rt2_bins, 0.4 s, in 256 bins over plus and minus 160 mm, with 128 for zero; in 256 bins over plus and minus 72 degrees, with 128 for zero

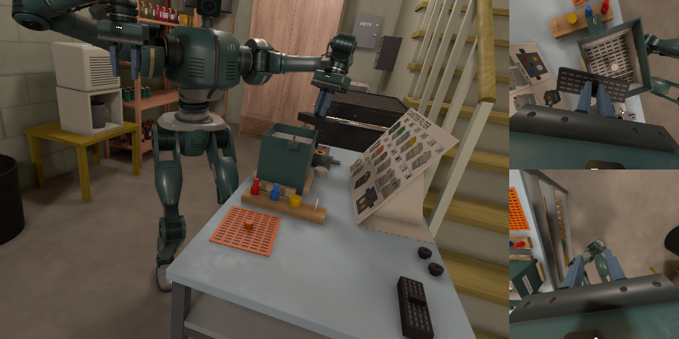R 335 -315 316, 0 0 -100, -50 -87 0, 38. L 467 238 256, 6 -23 -97, -97 -24 -1, 11. Base. Camera 1201 -393 433, -80 46 -39, 45 88 13

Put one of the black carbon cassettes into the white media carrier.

0 128 128 128 128 128 128 167 121 72 116 128 128 170 241 128 128 128
